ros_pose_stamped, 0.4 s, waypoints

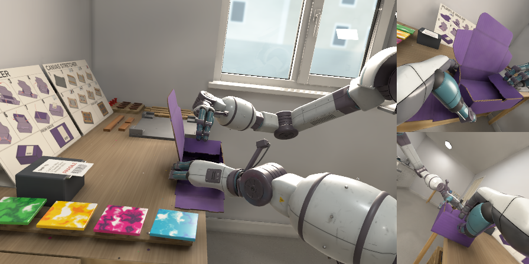R 755 -113 918, 6 69 -72, 5 72 69, 13, tips 22 38 153, 30 71 154, 6 73 154. L 756 97 867, 6 -85 -53, -100 -2 -8, 119, tips 22 15 150, 31 -140 147, 7 -135 152. Base. Camera 798 866 1227, -2 -96 -28, -99 -1 10
right_pose: {position: {x: 0.7551, y: -0.1127, z: 0.9180}, orientation: {x: 0.035, y: 0.927, z: 0.374, w: 0.021}}
right_gripper: {position: 0.0134}
right_thumb: {thumb_x: 0.0215, thumb_y: 0.0383, thumb_z: 0.1526}
right_index: {index_x: 0.0297, index_y: 0.0712, index_z: 0.1540}
right_middle: {middle_x: 0.0060, middle_y: 0.0729, middle_z: 0.1539}
left_pose: {position: {x: 0.7555, y: 0.0969, z: 0.8674}, orientation: {x: 0.609, y: -0.627, z: 0.371, w: 0.316}}
left_gripper: {position: 0.1190}
left_thumb: {thumb_x: 0.0220, thumb_y: 0.0147, thumb_z: 0.1503}
left_index: {index_x: 0.0311, index_y: -0.1397, index_z: 0.1468}
left_middle: {middle_x: 0.0065, middle_y: -0.1354, middle_z: 0.1521}
base: {forward: 0.0000, left: 0.0000, turn_left: 0.000}

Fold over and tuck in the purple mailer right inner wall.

right_pose: {position: {x: 0.7553, y: -0.1145, z: 0.9155}, orientation: {x: 0.035, y: 0.926, z: 0.374, w: 0.020}}
right_gripper: {position: 0.0082}
right_thumb: {thumb_x: 0.0218, thumb_y: 0.0417, thumb_z: 0.1518}
right_index: {index_x: 0.0297, index_y: 0.0694, index_z: 0.1531}
right_middle: {middle_x: 0.0060, middle_y: 0.0717, middle_z: 0.1539}
left_pose: {position: {x: 0.7556, y: 0.0960, z: 0.8635}, orientation: {x: 0.609, y: -0.626, z: 0.370, w: 0.317}}
left_gripper: {position: 0.1169}
left_thumb: {thumb_x: 0.0181, thumb_y: -0.0001, thumb_z: 0.1532}
left_index: {index_x: 0.0313, index_y: -0.1356, index_z: 0.1486}
left_middle: {middle_x: 0.0052, middle_y: -0.1243, middle_z: 0.1538}
